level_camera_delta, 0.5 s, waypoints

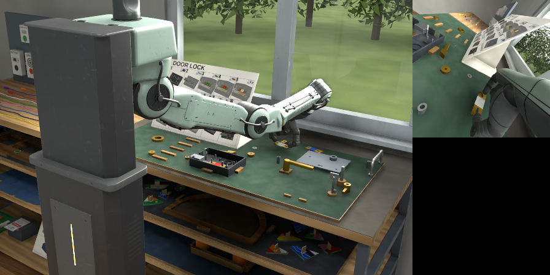R 297 698 1701, 0 100 0, -67 0 75, 35, tips 20 19 134, 21 93 135, 8 53 76, -13 51 68. Base. Camera 735, 0 37 93, 100 -1 0

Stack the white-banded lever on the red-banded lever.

R476461485499532501485t500513497i502486496m500500500r500500500 B500500500
